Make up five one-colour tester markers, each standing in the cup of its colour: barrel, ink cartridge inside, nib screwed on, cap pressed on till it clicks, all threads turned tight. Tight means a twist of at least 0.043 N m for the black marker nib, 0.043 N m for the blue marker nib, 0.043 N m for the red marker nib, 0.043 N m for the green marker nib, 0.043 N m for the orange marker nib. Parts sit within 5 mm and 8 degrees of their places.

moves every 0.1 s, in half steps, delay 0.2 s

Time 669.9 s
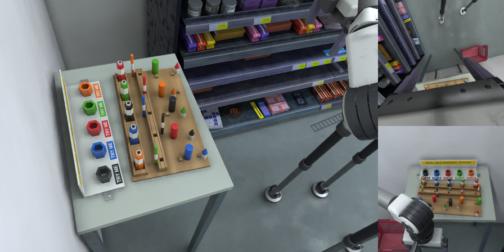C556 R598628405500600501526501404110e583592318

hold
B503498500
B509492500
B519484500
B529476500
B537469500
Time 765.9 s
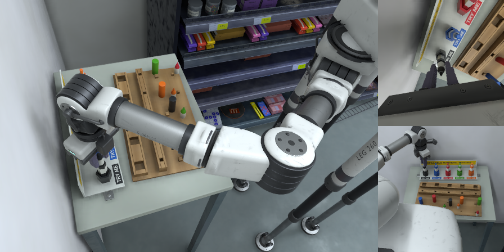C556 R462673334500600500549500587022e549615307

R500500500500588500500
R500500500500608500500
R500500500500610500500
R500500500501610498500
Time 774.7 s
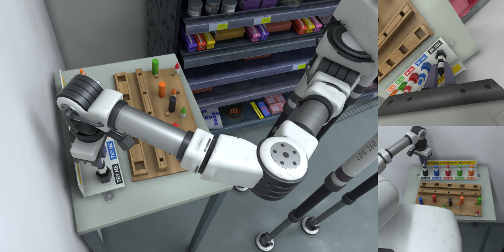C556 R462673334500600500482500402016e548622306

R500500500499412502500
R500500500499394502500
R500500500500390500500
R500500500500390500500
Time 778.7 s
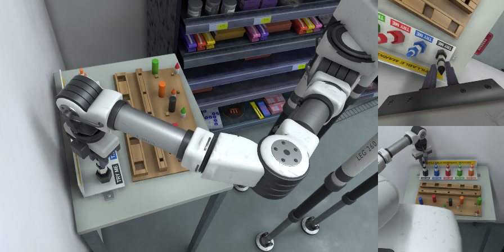C556 R462673334500600500592500460022e548620306

R500500500500390500500
R499500502500390500500
R500500500500388500500
R500500500500388500500
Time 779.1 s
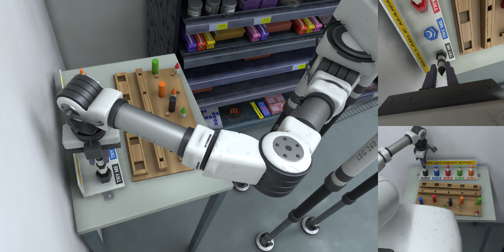C556 R462673334500600500593500538022e548618306

R500500500500396500500
R500500500500434500500
hold
hold
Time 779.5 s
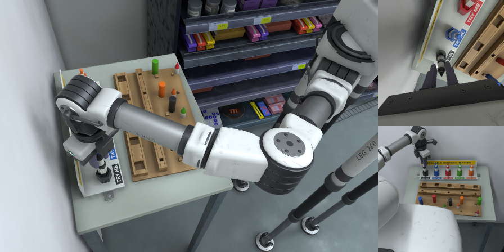C556 R462673334500600500548500588022e548616307

hold
R500500500500502500486
R500500500500512500500
R500500500500550500500
R500500500500588500500
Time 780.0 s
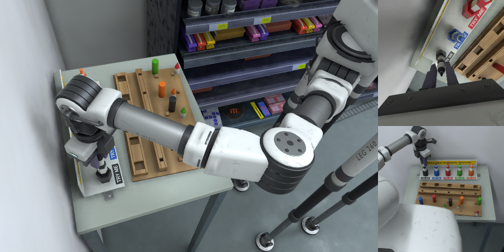C556 R462673334500600500548500588022e548616307

R500500500500606500500
R500500500500610500500
R500500500500610500500
R500500500500610500500
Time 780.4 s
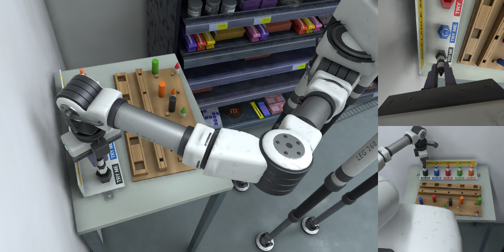C556 R462673334500600500590500543016e548618307

R498500499500610500500
R498500499500612500500
R498500499500612500500
R498500499500610500500
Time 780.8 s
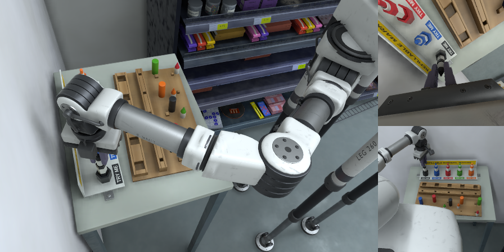C556 R462673334500600500594500465016e548620306

R498500499500610500500
R498500499500610500500
R498502499502612501500
R500502500502604501510
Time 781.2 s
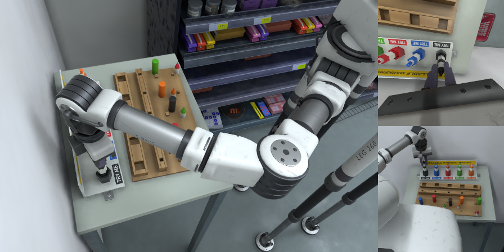C556 R462673334500600500540500408016e548621306

R500500500499564502506
R497500500499514502500
R497500500500454500500
R500500500500410500500
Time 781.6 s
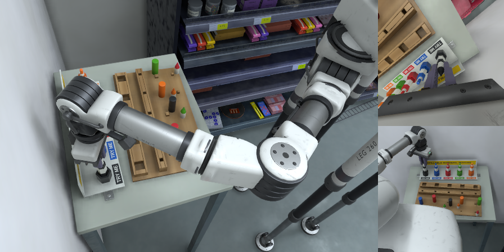C556 R462673334500600500483500401016e548622306

R500500500497388500500
R500500500497384500500
R502500501500384500500e500498500
R502502501500394500487
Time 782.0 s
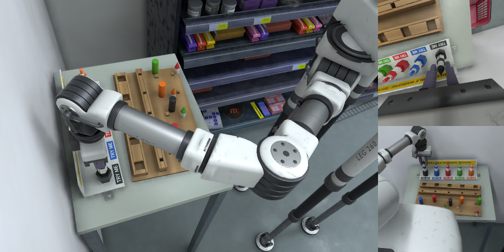C556 R462673334500600500546500411022e548620306

R500502500500434500500
R500500500500484500500
R500500500500528500500
R500500500500558500500
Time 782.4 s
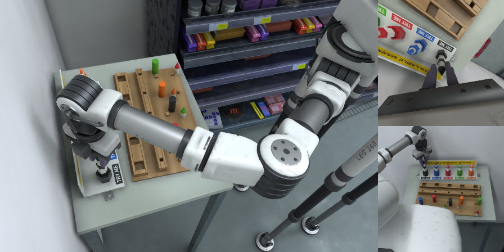C556 R462674334500600500588500453022e548620306

R500500500500570500500
R497500500502568501500
R499500502502544501500
R499500502500518500500
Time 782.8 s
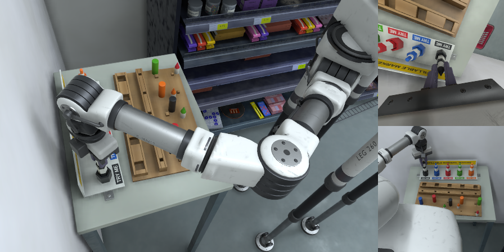C556 R462673334500600500563500422016e548621306

hold
hold
R499500502500500500512
hold
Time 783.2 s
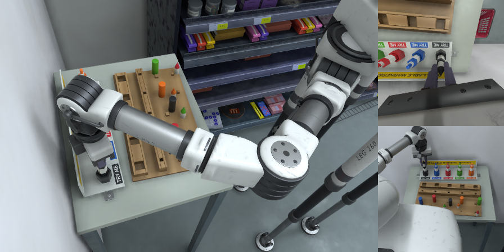C556 R462673334500600500552500415016e548621306

hold
hold
hold
hold
hold
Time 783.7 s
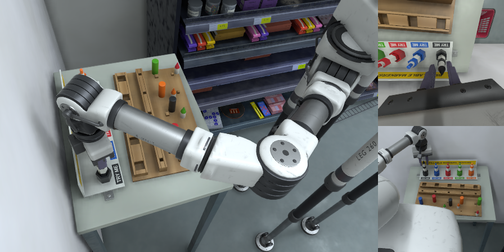C556 R462673334500600500552500415028e548621306

R501486498500496500500
R503466500500490500500
R509438501500480500500
R521420505500474500500
R541416512500470500500
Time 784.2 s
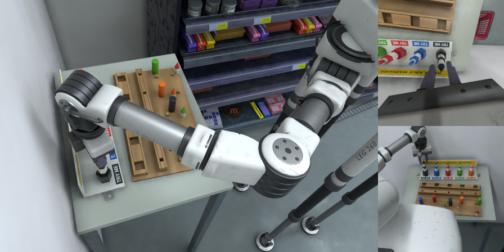C556 R463667334500600500558500419028e548618306

R561424518500468500500
R580446522500466500500
R592472526500466500496
R598498527501466498500
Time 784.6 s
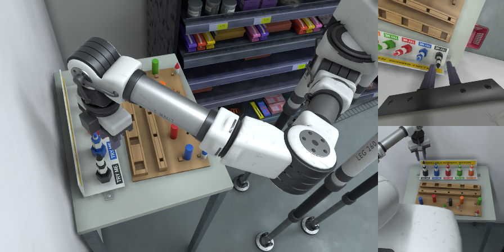C556 R475651337499600500575500434028e557609303

R600514529501466498500
R598526527501466498500
R596536526500466500500
R594546527500468500500
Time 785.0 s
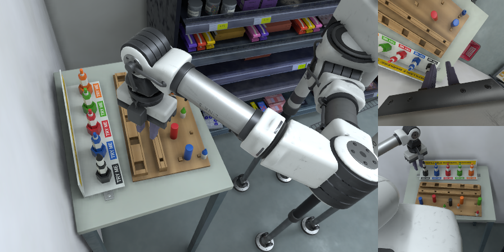C556 R495653343500600500589500455024e572607296

R591552527501468498500
R585558525501466498500
R582562523503466500500
R575568521503468500500
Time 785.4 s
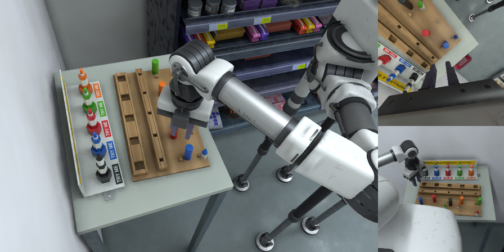C556 R514663348500600499598500478024e586608292

R565570519500470500500
R542562513500476500500
R523548506501484498500
R509528501501492498500
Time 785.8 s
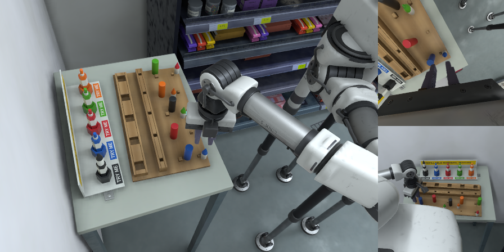C556 R528677352499600500600501499024e594612290

R502514501
hold
hold
hold
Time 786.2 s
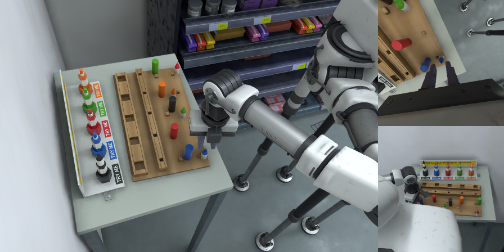C556 R529681352500600500600500503024e594614290

R501510498
R502524501
R502542501
R500552500
R500548500
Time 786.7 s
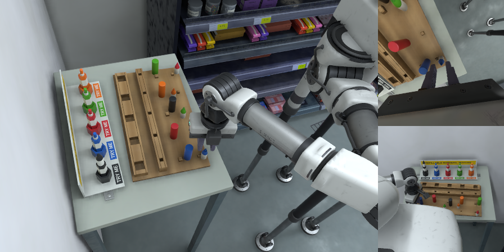C556 R529686352500600500600500503024e593616289

R502534501499500502484
R500518500
R500506500500500500500
hold
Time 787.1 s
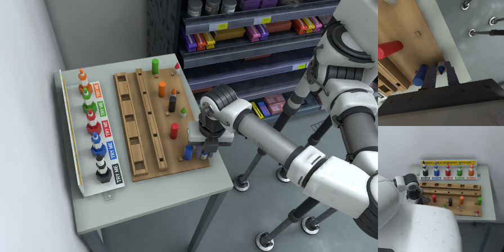C556 R529694352500600500600500503023e592619289

R500500500
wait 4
R500486500500498500500
R497466500500494500500
R493440500500484500500
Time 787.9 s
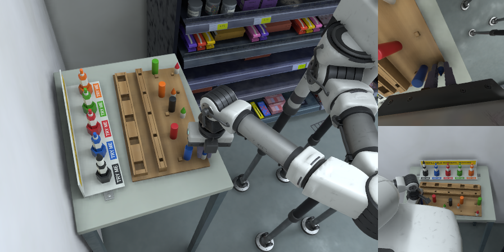C556 R529694352500600500600500503016e592619289

R482420497500474500500
R464412499500468500500
R447414499500466500500
R430424499500464500500
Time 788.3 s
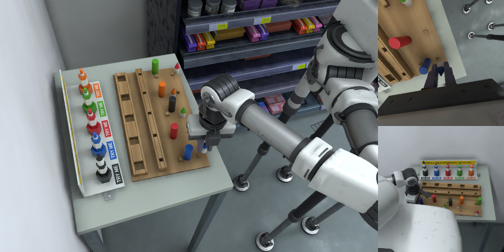C556 R526680352500600500599500517016e592611291

R418436499500464500500
R408450499500466500500
R403462498500466500500
R399472498499464502500
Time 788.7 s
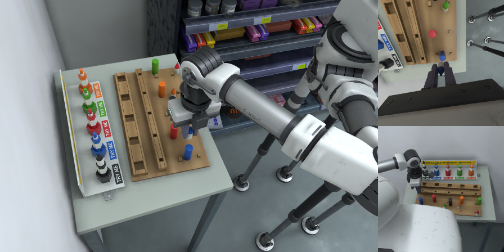C556 R511665352500600500591500542016e579603295

R396478498499464502500
R396486498499466502500
R396494498499466502500
R394500498499466502500
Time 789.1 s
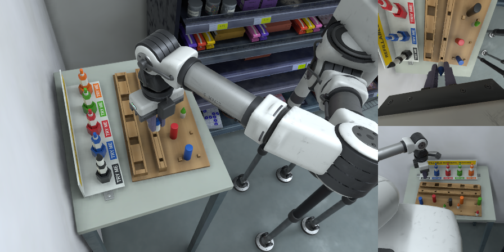C556 R490659352501600500577499563016e563600303

R394506498499464502500
R399514498499466502500
R412522497499470502500
R439528496499478502500
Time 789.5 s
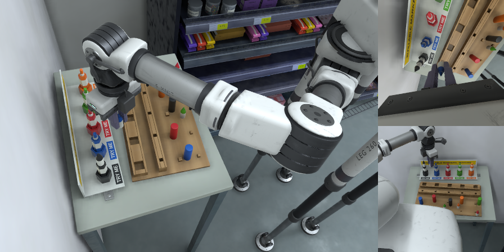C556 R467659352501600500559499581016e547602313

R468530497499488502500
R488522499499494502500
R497512500
R500504500500500500500
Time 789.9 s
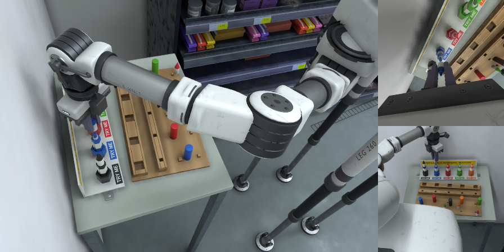C556 R456664352500600500547500588016e540605318

R501502498
hold
hold
hold
hold
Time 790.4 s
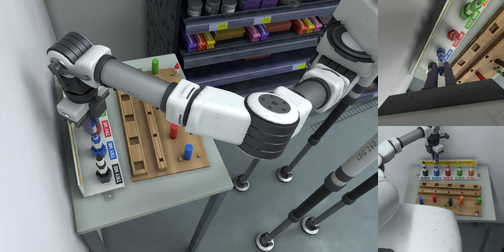C556 R456665352500600500547500589016e540606317

hold
R500506500
R502514501
R502524501
R500526500
R499522502
R499516502
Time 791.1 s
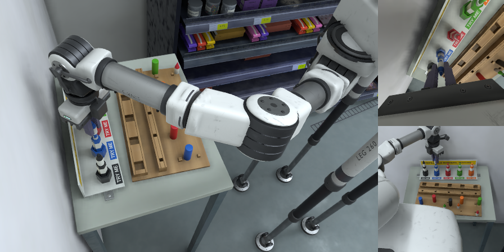C556 R457668352500600500546500589016e540608317

R500514500
R500510500
R500506500
hold
